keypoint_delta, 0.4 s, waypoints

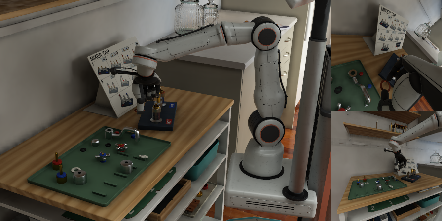R -90 727 1663, 0 100 -2, -3 2 100, 17, tips 25 39 155, 25 92 156, 9 63 92, -14 60 82, -31 59 74. Base. Camera 857, 1 40 92, 100 -1 0

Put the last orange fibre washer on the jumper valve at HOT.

R557501625502500519500499488t501504499i500497499m500500500r500500500l500500500 B500500500
